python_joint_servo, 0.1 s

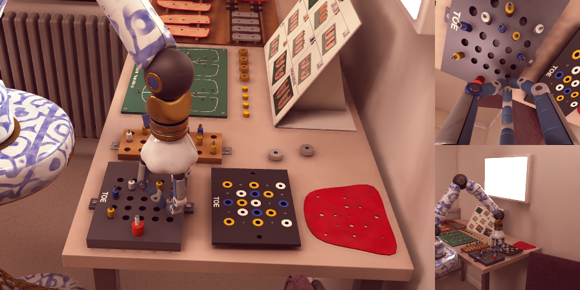R joints 7 27 -19 112 13 44 -32, 449 -165 64, 0 1 -100, 100 -4 0, 7, tips 0 -11 146, 10 6 146, -10 6 146. Torso joints 532. Base. Camera 513 -882 702, 1 81 -58, 100 1 4
arm.servo_j([0.128, 0.470, -0.339, 1.951, 0.231, 0.766, -0.565])
arm.gripper.move(0.007)
arm.move_thumb(0.000, -0.011, 0.146)
arm.move_index(0.010, 0.006, 0.146)
arm.move_middle(-0.010, 0.006, 0.146)
torso.move(0.532)
base.move(0.000, 0.000, 0.000)

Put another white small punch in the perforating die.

arm.servo_j([0.125, 0.483, -0.336, 1.959, 0.233, 0.743, -0.562])
arm.gripper.move(0.000)
arm.move_thumb(0.000, -0.004, 0.142)
arm.move_index(0.000, 0.000, 0.140)
arm.move_middle(0.000, 0.000, 0.140)
